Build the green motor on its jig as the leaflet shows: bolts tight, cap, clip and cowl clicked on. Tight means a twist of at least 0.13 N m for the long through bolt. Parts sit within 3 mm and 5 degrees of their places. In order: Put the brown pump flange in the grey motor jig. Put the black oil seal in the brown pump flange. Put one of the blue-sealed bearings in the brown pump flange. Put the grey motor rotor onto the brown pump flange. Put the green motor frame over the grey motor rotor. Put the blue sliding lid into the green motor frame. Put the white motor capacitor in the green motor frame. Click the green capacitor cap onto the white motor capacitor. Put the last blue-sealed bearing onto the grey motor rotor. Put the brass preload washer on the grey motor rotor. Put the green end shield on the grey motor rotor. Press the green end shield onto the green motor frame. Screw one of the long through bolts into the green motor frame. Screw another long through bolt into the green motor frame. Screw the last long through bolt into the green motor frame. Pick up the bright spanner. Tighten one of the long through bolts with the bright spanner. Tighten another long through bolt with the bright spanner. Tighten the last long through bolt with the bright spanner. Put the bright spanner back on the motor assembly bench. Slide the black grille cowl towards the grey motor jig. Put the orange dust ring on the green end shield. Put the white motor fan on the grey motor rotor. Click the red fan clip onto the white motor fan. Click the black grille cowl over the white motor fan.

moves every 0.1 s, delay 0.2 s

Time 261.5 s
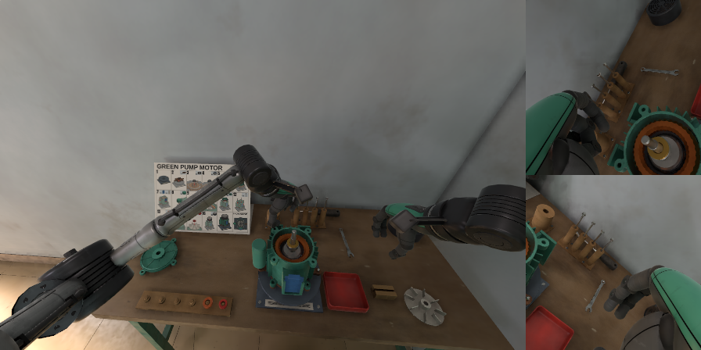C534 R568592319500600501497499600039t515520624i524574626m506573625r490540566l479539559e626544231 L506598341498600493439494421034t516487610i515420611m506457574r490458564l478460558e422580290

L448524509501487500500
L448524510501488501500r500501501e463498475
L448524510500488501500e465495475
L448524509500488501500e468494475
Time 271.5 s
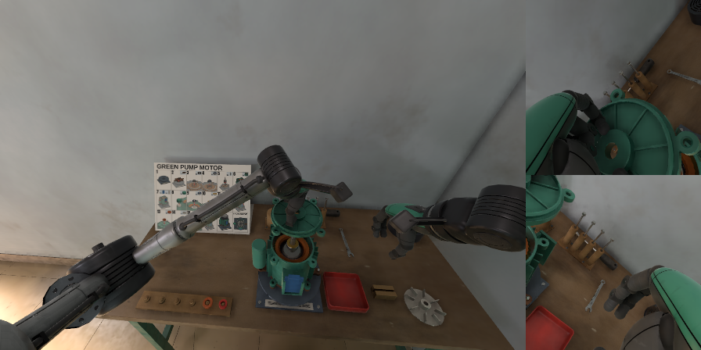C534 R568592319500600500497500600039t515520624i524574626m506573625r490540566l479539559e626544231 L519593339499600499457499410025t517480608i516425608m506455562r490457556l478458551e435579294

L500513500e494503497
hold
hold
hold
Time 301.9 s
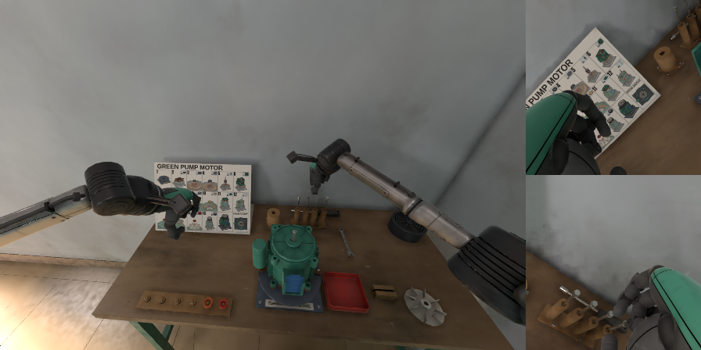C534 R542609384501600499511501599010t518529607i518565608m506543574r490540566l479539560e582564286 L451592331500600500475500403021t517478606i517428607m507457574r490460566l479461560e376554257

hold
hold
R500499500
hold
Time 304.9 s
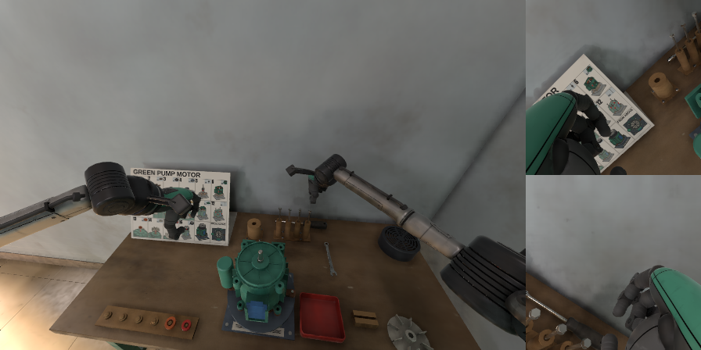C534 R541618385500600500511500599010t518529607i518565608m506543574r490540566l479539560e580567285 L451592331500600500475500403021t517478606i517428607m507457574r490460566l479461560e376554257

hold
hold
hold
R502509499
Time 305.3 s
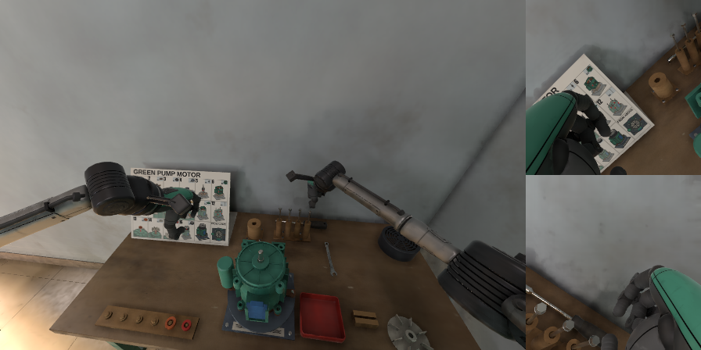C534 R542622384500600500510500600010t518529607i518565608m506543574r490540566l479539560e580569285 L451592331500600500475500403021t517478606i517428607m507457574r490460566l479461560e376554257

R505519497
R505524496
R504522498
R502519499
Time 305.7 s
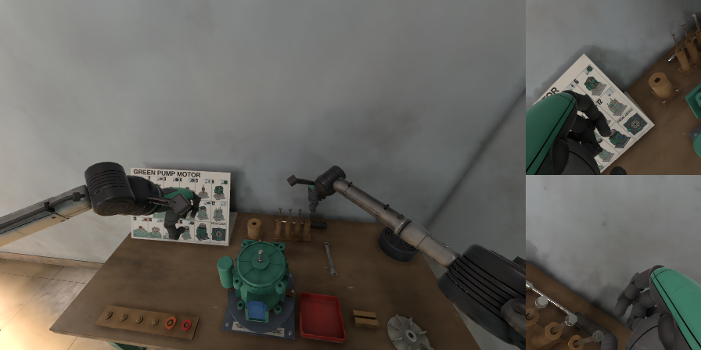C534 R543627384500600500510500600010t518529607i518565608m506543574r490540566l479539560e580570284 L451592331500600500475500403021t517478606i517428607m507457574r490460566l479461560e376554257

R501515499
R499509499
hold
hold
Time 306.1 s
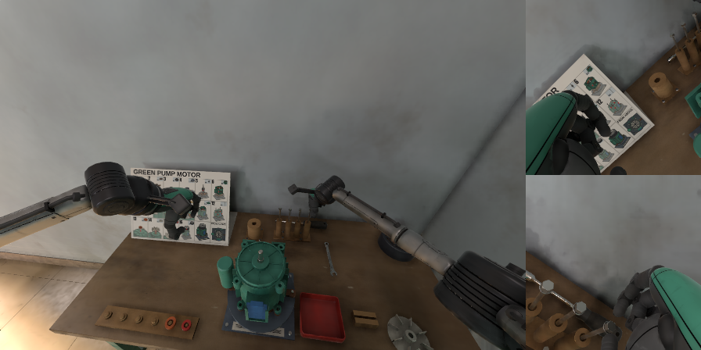C534 R544634383500600500510500600010t518529607i518565608m506543574r490540566l479539560e579572283 L451592331500600500475500403021t517478606i517428607m507457574r490460566l479461560e376554257

hold
Rt500505500i500495500
hold
Ri501495500
Rt500502500i501495500
Ri501495500
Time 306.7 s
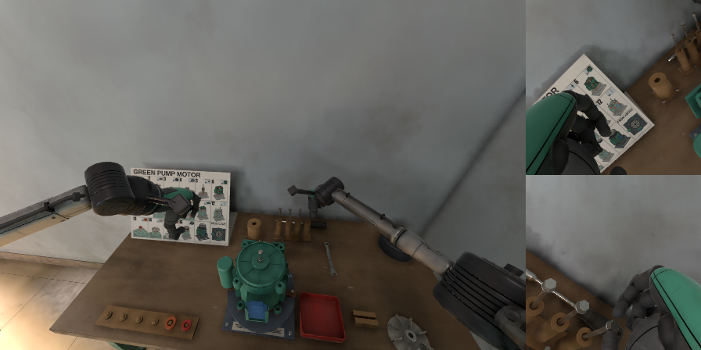C534 R543634383500600500510500600005t518533607i518561608m506543574r490540566l479539560e578573283 L451592331500600500475500403021t517478606i517428607m507457574r490460566l479461560e376554257

Ri500497500
Rt500500499i500499499l500500499
Rt500502498i500498498m500500498r500500498l500500498
Rm500500497r500500497l500500497
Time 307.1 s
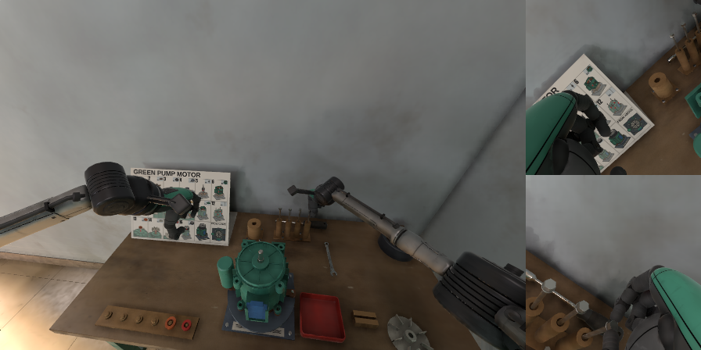C534 R543634383500600500510500600002t518533607i519557608m506543574r490540566l479539560e578573283 L451592331500600500475500403021t517478606i517428607m507457574r490460566l479461560e376554257

Rt500504498i500496499m500500497r500500497
Rm500500497r500500497l501500498
Rm500500497l501501498
Rm500500497r500501498
Rt501504498l500501498
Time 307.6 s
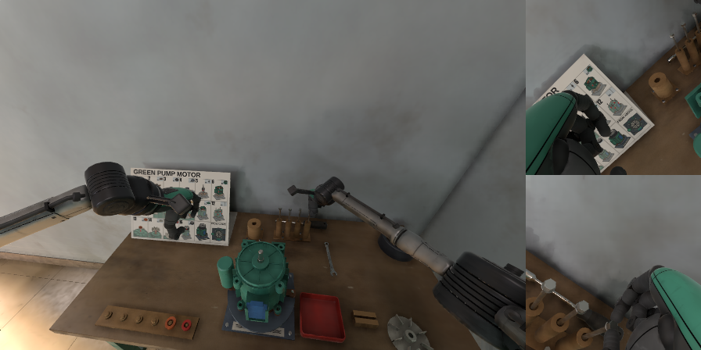C534 R543634383500600500510500600001t518534606i519556607m507544570r490540562l479539556e578573283 L451592331500600500475500403021t517478606i517428607m507457574r490460566l479461560e376554257

Rm500501498r500501498
hold
hold
hold
hold
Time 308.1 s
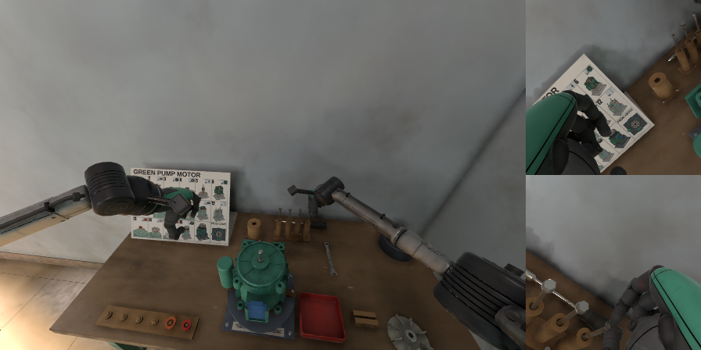C534 R543634383500600500510500600001t518534606i519556608m507545566r490541559l479541554e578573283 L451592331500600500475500403021t517478606i517428607m507457574r490460566l479461560e376554257

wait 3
R500490500
R500477500
R500461501e511486503
R500452499500499500500e513482504
R498445496500496499500t500505498i501496498l500500499
R495446492499492500500t500506497i501494497m500500499r499501499
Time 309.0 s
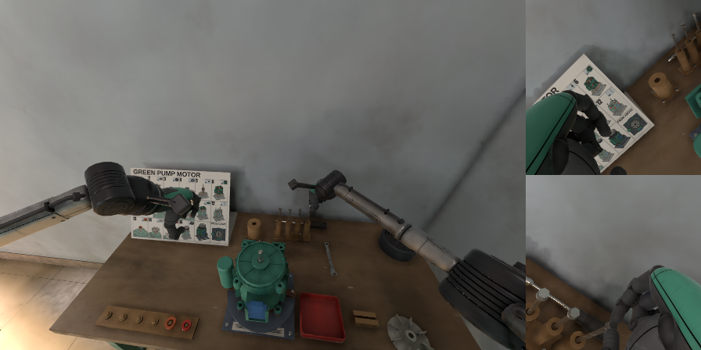C534 R543627383500600500510500600001t518534606i519556608m507545566r490541559l479541554e581570283 L451592331500600500475500403021t517478606i517428607m507457574r490460566l479461560e376554257

R491453488499487500500
R490460485499483500500t500505498m500500498r500501498l500501499
R488467482500480500500t500504499i501496498m500500499r500500499
R488470482500480500500
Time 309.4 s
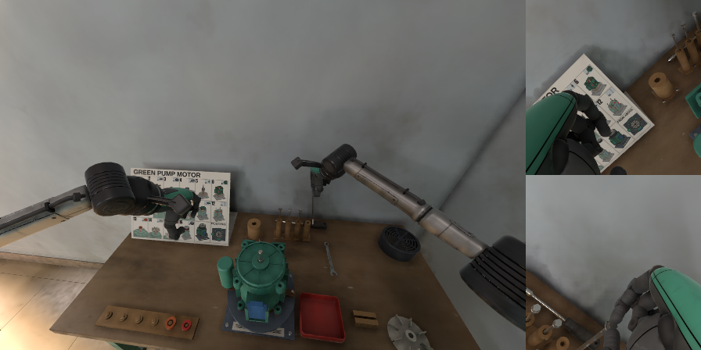C534 R541604380500600500497500600000t518535606i519556608m507545566r490542558l478541553e588563283 L451593331500600500475500403021t517478606i517428607m507457574r490460566l479461560e376554257

R489473482499480500500m500500502r500499501l501499501
R488473483499480500500
R488473483499480501500e508489499
R488473483500480501500t501505498i501494497m500500499r500501500
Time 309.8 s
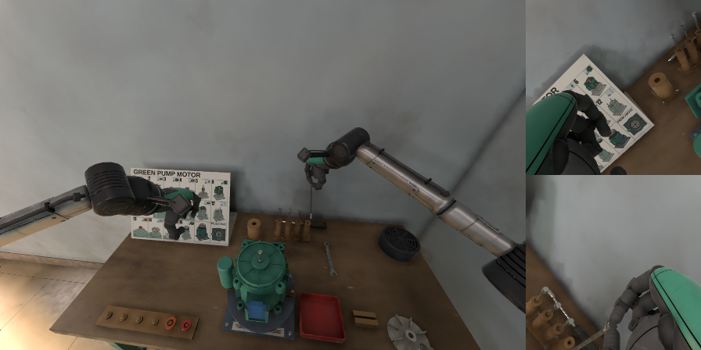C534 R536592373501600500470500595000t517535606i519556608m507545566r490542558l479541553e592560282 L451592331500600500475500403021t517478606i517428607m507457574r490460566l479461560e376554257

R489473483500480500500
R488473483500480500500m500500498r500501499l500501499
R488474483499480500500
R488476482499480500500
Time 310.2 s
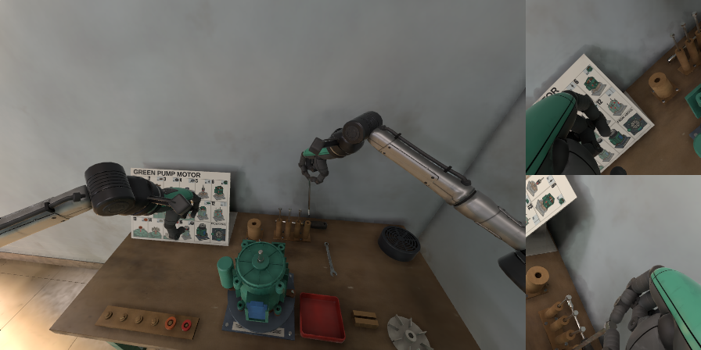C534 R531581366500600501445500583000t518535607i519556608m507545565r490542559l479541553e594556282 L451592331500600500475500403021t517478606i517428607m507457574r490460566l479461560e376554257

R487480482499480500500
R488485483500480501500
R488490483500480501500
R489495483499480500500
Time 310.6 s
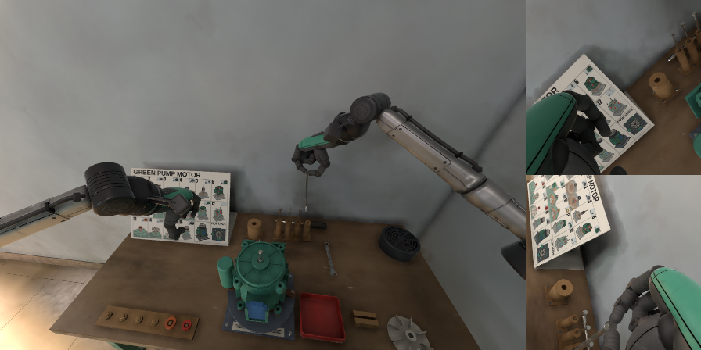C534 R526573359501600500424500565000t518535607i519556608m507545564r490542558l478542552e594554283 L451592331500600500475500403021t517478606i517428607m507457574r490460566l479461560e376554257

R488498483499480500500
R488499483500481500500t501506497i501494496m500500499r500500499l500500499
R488499483500481500500
R488500483499480500500
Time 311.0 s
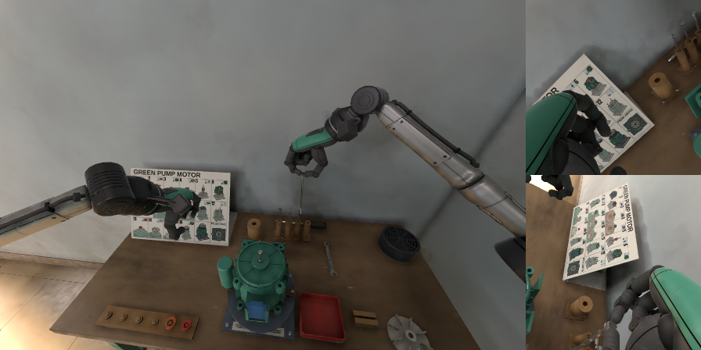C534 R522571353500600500411500545000t518535607i519556608m507545564r490542558l478542552e592554284 L451592331500600500475500403021t517478606i517428607m507457574r490460566l479461560e376554257

R489500483499480500500
R488500483500480500500r499501499
R488500483500481500500
R488500483499481500500e493498505
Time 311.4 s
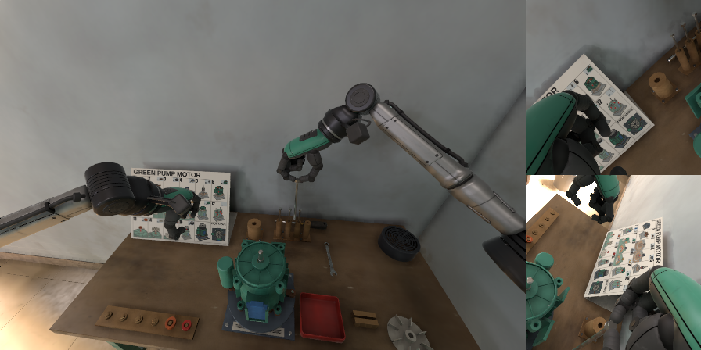C534 R517570345500600500401500515000t518535607i519555608m507545563r490542557l478541551e589555286 L451592331500600500475500403021t517478606i517428607m507457574r490460566l479461560e376554257

R488500483499481500500
R490501484500482500500
R491507487500485500500
R493516490500489500500
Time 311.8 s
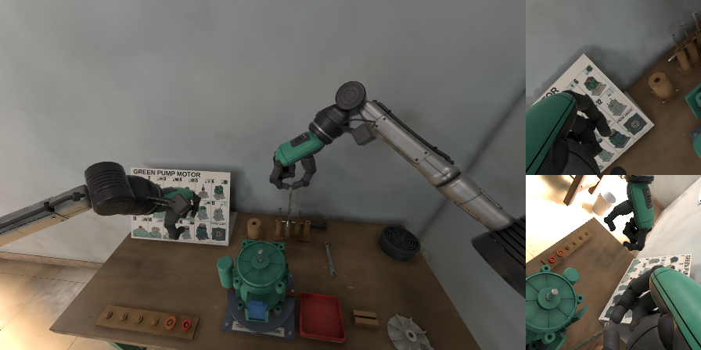C534 R512570338500600500401500489000t518535607i519555608m507545563r489543556l478542551e586555288 L451592331500600500475500403021t517478606i517428607m507457574r490460566l479461560e376554257

R497521495499494500500
R499520498t501505498i501495497
R500513500
Rm500500501r500500501
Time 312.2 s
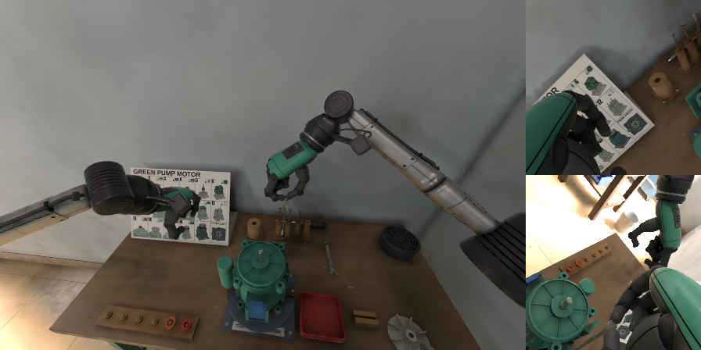C534 R510575335500600500403500476000t518535607i519555608m507545563r489543556l478542551e585557287 L451592331500600500475500403021t517478606i517428607m507457574r490460566l479461560e376554257

hold
hold
R500499501496500500500t501504498m500500501r500499501l501499501
R499499503492500500500
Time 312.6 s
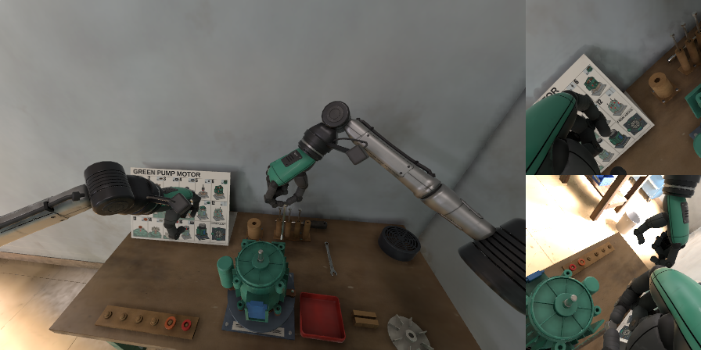C534 R510579335500600500403500476000t518535607i519555608m507545564r490543557l478542551e585559287 L451592331500600500475500403021t517478606i517428607m507457574r490460566l479461560e376554257

R498499503491500500500
R499499503493500500500
R499499501
hold
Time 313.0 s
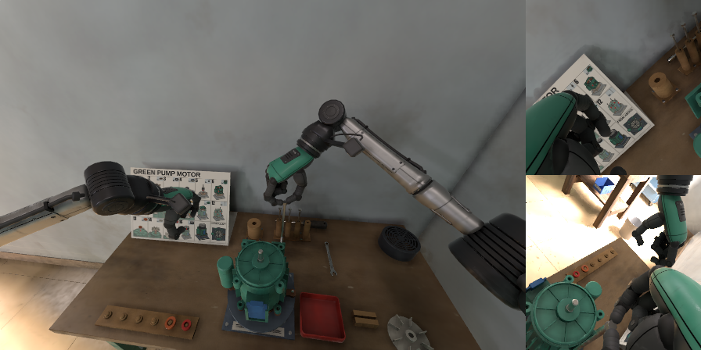C534 R509579335500599489403497476001t518534607i519555608m507544565r490542558l479541552e581558289 L451592331500600500475500403021t517478606i517428607m507457574r490460566l479461560e376554257

hold
hold
hold
R500501500
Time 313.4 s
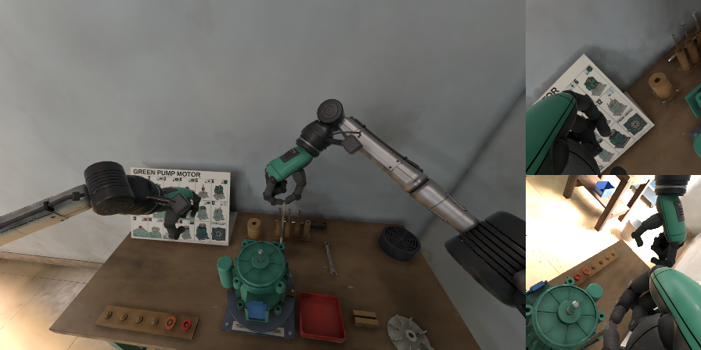C534 R509579335500599488403497476001t518534607i519555608m507545565r490542558l479541552e581558289 L451592331500600500475500403021t517478606i517428607m507457574r490460566l479461560e376554257

R501503500499500500500
R501505499
R501506499
R500506499
R500506500
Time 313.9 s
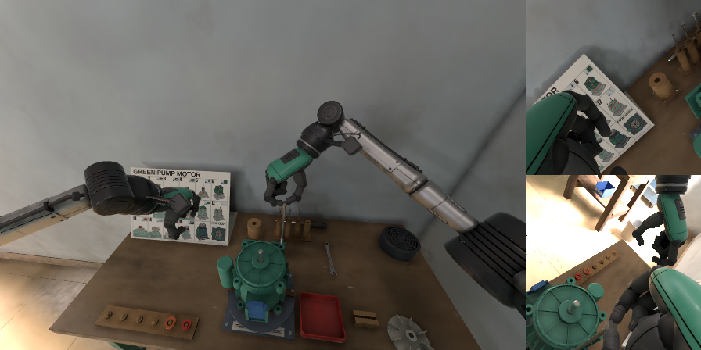C534 R509580335500599487403497476001t518534607i519555608m507545565r490542558l479541552e581559289 L451592331500600500475500403021t517478606i517428607m507457574r490460566l479461560e376554257

R500506500
R501506500
R501506499
R501506499
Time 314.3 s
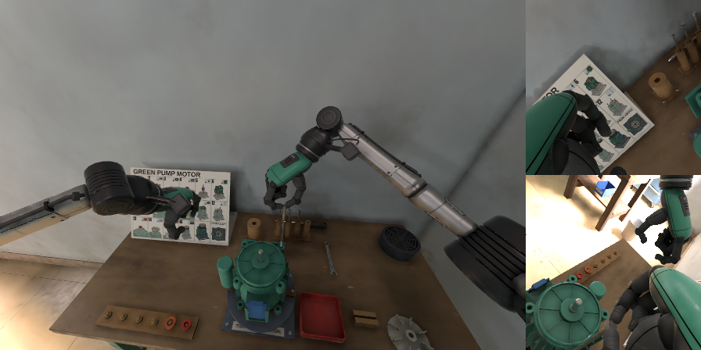C534 R510583335500599487403497476001t518534607i519555608m507545565r490542558l479541552e581560288 L451592331500600500475500403021t517478606i517428607m507457574r490460566l479461560e376554257

R500505499
R500505500
R500506500
R500506500
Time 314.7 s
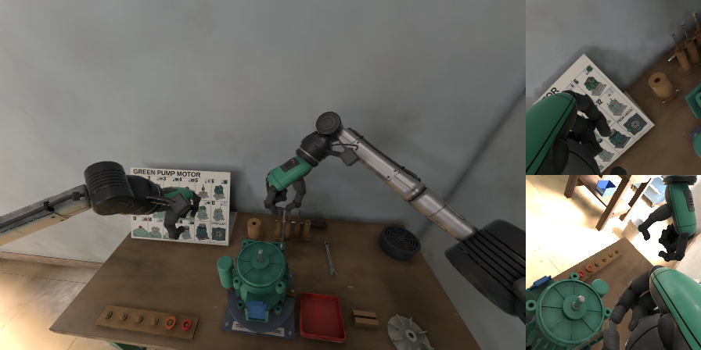C534 R510585335500599488403497476001t518534607i519555608m507545565r490542558l479541552e581561288 L451592331500600500475500403021t517478606i517428607m507457574r490460566l479461560e376554257

R500506500
R500505500
R500504500
hold
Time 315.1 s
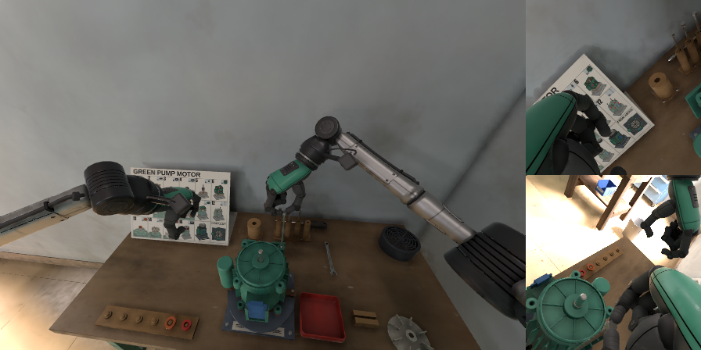C534 R510587335500599487403497476001t518534607i519555608m507545565r490542558l479541552e581562287 L451592331500600500475500403021t517478606i517428607m507457574r490460566l479461560e376554257

hold
hold
R500515500
R500532500
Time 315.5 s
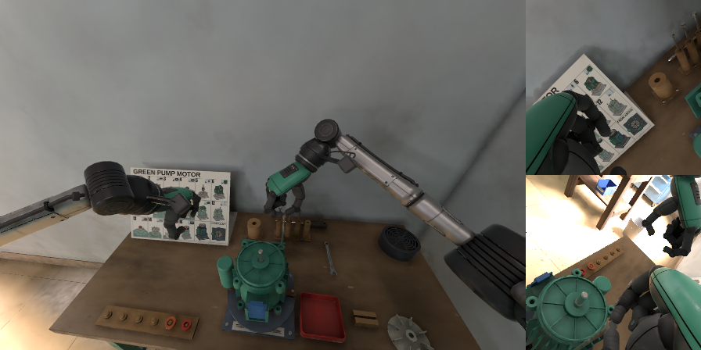C534 R510589335500599487403497476001t518534607i519555608m507545565r490542558l479541552e581562287 L451592331500600500475500403021t517478606i517428607m507457574r490460566l479461560e376554257

R500543500e501514492
R500541500
R500536500
R500529500
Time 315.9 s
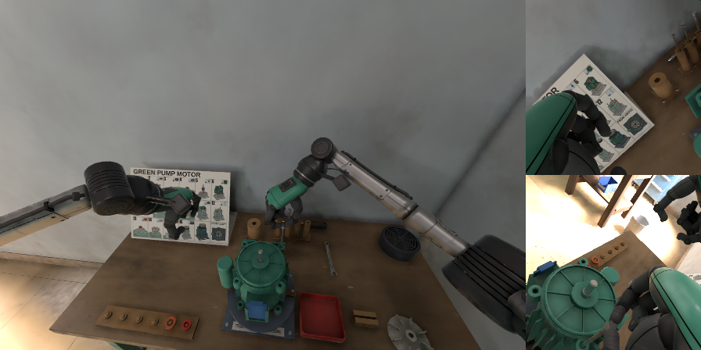C534 R510601335500599487403497476001t518534607i519555608m507545565r490542558l479541552e581566285 L451592331500600500475500403021t517478606i517428607m507457574r490460566l479461560e376554257

R500516500
hold
R500500500
hold
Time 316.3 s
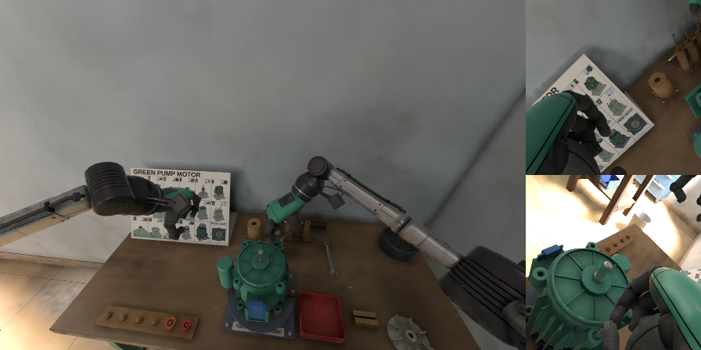C534 R510611335500599487403497476001t518534607i519555608m507545565r490542558l479541552e580570283 L451592331500600500475500403021t517478606i517428607m507457574r490460566l479461560e376554257

hold
R500501500
R500503500500500501500
R500505500
R500505500
R500506500
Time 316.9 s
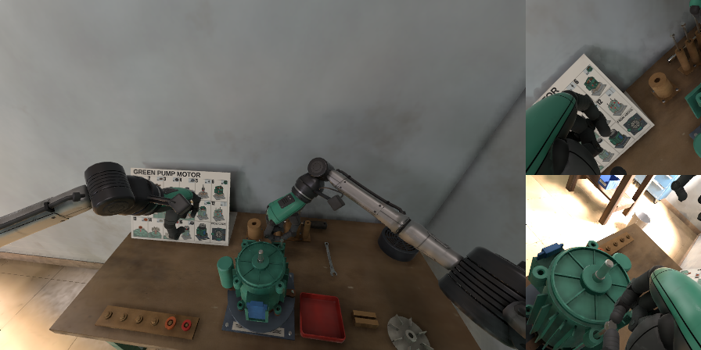C534 R510612335500599488403496476001t518534607i519555608m507545565r490542558l479541552e580571283 L451592331500600500475500403021t517478606i517428607m507457574r490460566l479461560e376554257

R500506500499500500500
R500506500
R500506500
R500506500
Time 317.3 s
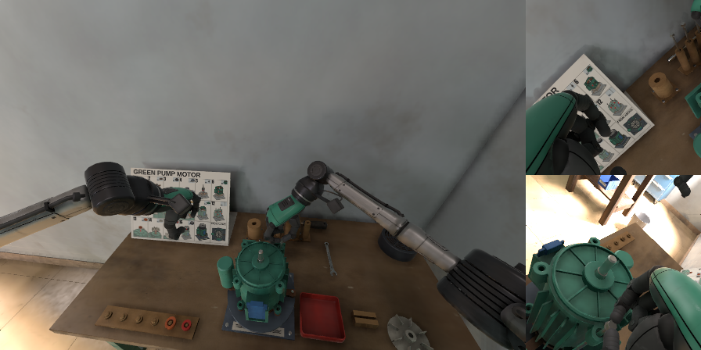C534 R510615335499599487403496476001t518534607i519555608m507545565r490542558l479541552e580572283 L451592331500600500475500403021t517478606i517428607m507457574r490460566l479461560e376554257

R500506500i501496497m500500502r500500501l500500501
R500505500
R500506500
R500506500
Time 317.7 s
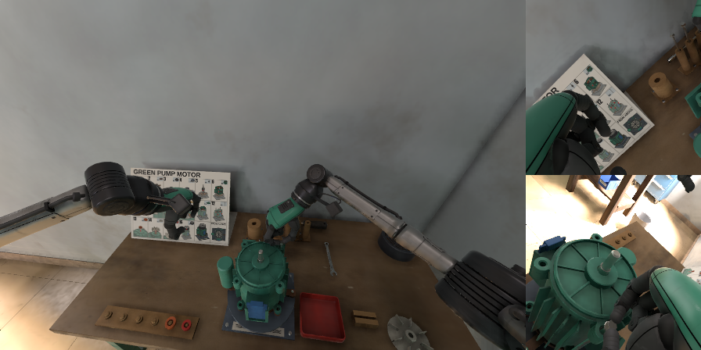C534 R510617335499599487403496476001t518534606i519556608m507544566r490542559l478540553e579572283 L451592331500600500475500403021t517478606i517428607m507457574r490460566l479461560e376554257

R500506500
R500504500
R500500500
hold
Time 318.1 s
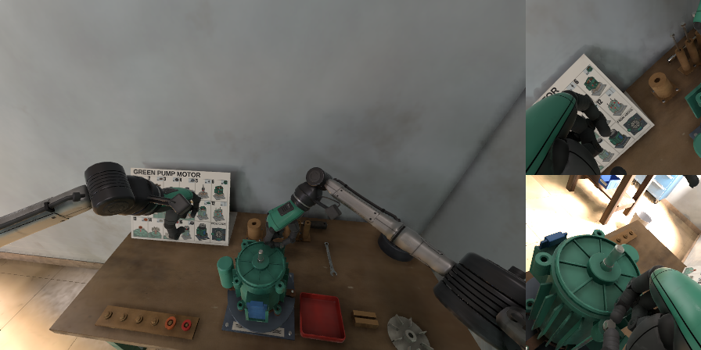C534 R510619335499599487403496476000t518535606i519556607m507544567r490542559l478540553e579573283 L451592331500600500475500403021t517478606i517428607m507457574r490460566l479461560e376554257

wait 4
Rt500503499i500496498l501500501
Rt500501499i500498499l500500501
Rt500499500i501500500l500500499
Rt500499500i500501500l500500499
